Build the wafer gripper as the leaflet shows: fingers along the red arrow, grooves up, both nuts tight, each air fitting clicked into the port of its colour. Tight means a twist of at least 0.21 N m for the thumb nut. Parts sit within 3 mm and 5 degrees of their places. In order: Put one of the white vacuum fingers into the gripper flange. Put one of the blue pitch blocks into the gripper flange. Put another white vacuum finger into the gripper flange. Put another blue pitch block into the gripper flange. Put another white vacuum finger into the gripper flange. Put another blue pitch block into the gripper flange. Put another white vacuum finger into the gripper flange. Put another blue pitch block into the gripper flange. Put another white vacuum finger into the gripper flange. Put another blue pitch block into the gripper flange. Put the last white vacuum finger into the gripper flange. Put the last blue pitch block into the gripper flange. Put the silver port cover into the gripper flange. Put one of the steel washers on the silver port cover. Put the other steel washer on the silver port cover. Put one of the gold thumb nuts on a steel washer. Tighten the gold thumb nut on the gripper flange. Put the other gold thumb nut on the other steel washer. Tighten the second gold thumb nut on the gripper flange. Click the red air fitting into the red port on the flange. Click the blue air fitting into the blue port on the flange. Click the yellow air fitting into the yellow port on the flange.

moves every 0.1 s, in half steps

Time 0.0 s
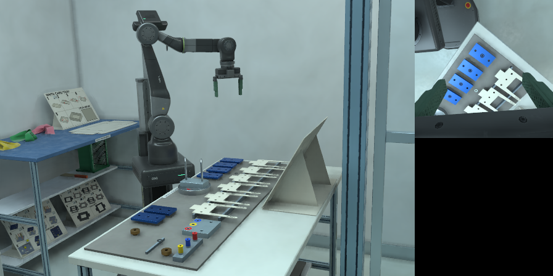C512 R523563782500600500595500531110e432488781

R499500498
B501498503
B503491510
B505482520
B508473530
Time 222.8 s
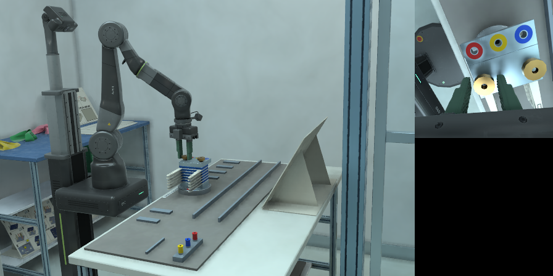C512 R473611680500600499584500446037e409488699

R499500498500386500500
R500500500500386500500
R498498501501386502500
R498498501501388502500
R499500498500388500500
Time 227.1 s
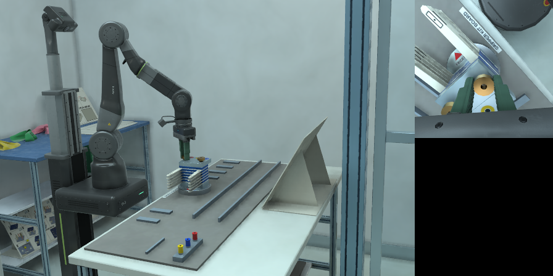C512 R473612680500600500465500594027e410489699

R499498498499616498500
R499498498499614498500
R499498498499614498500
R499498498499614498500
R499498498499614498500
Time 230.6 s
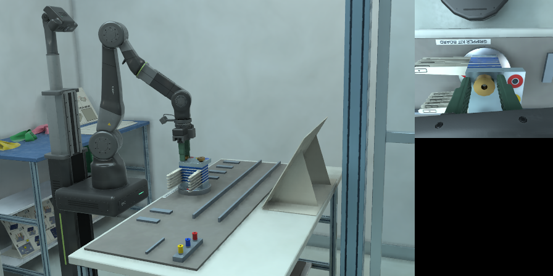C512 R473612680500600499525501597037e409489699

R500498500501386502500
R500500500500386500500
R500500500500386500500
R499500498500386500500
R499498498500386500500
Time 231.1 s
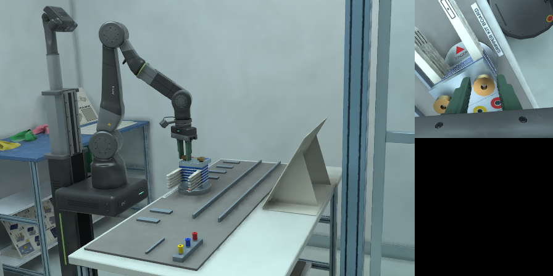C512 R473612680500600500429500570037e410489699

R498498501500386500500
R498500501500388500500
R500500500500388500500
R499500498500386500500
R499500498500386500500
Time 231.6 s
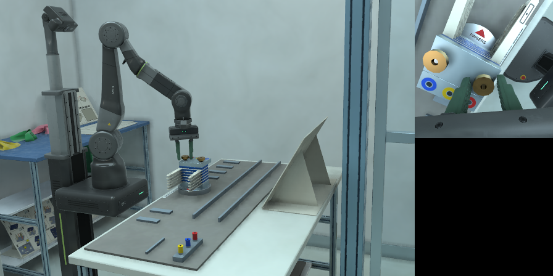C512 R473612680500600500404500473037e410489699

R500500500500386500500
R500498500500394500500
R500498500500434500500
R500500500500476500500
R498500501
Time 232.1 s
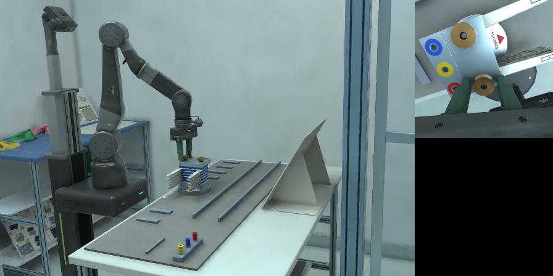C512 R473612680500600500437500423037e410489699

R497500500500500500463
hold
hold
R500498500
hold
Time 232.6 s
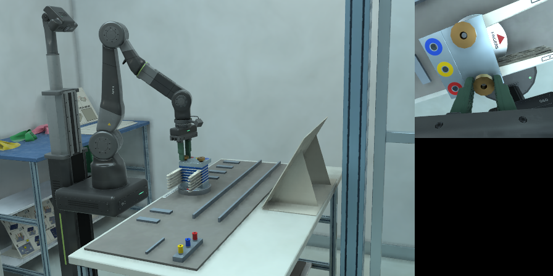C512 R473612680500600500437500423027e410489699

hold
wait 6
R497498500499546498500
R497498500499592498500
R497498500500612500500
R497498500500614500500
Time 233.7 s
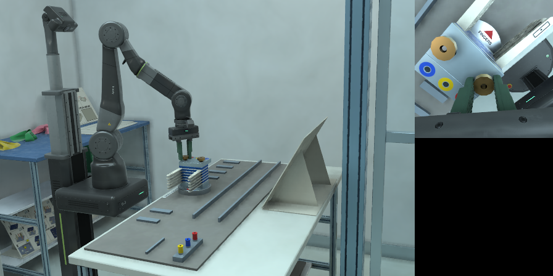C512 R473612680500600500406500466027e410489699

R497498500500614500500
R496498498500614500500
R496498498500614500500
R496498498499614498500
R496498498499614498500
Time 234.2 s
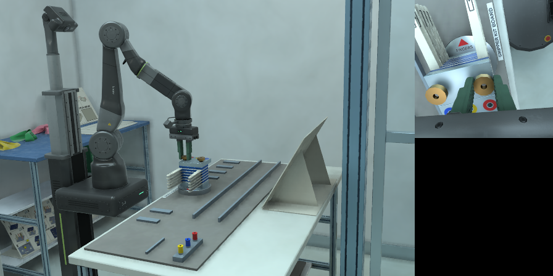C512 R473612680500600500423500564027e410489699

R496498498499614498500
R496498498500614500500
R496498498500614500500
R496498498499614498500
R497498500499614498500
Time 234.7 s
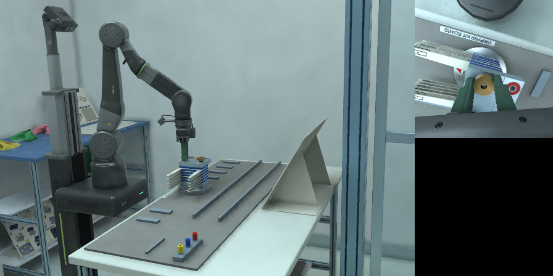C512 R473612680500600500518500598027e410489699

R497498500500614500500
R497498500500614500500
R497498500500612500500
R497498500500612500500
R497498500500614500500
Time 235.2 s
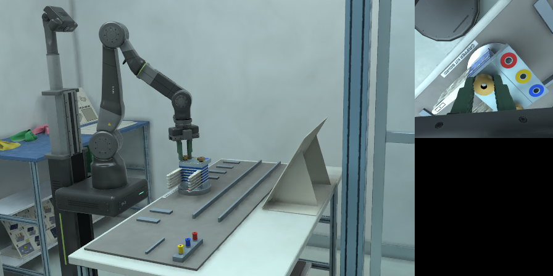C512 R473612680500600500594500535027e410489699

R497498500499614498500
R497498500499614498500
R497498500499614498500
R497498500499614498500
R497498500499614498500
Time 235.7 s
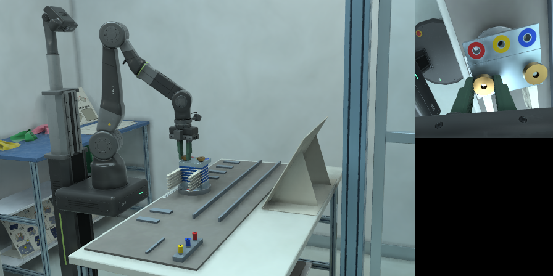C512 R473612680500600500577500436027e410489699

R497498500499614498500
R497498500499606498510
R497498500499568498500
hold
hold
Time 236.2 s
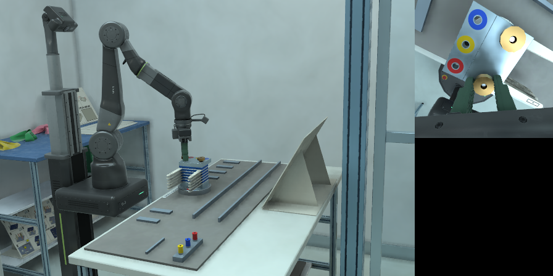C512 R473612680500600500515500401035e410489699

hold
hold
R500500500500492500500
R500500500500454500500
R499500498500412500500
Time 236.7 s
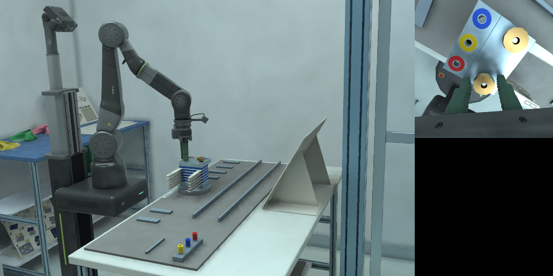C512 R473612680500600499529499404037e410489699

R499500498500390500500
R500498500500386500500
R500498500500386500500
R498500501500388500500
R497500500498388501500
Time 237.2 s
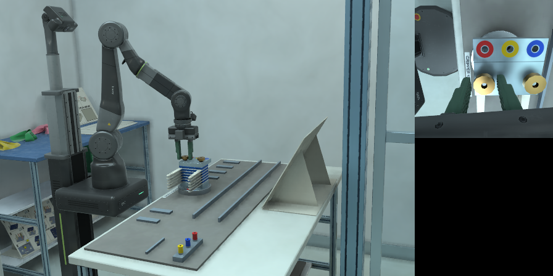C512 R473612680501600500597499475037e409488699

R499500498498386501500
R500500500501386502500
R500500500501386502500
R500498500500386500500
R499498498500386500500
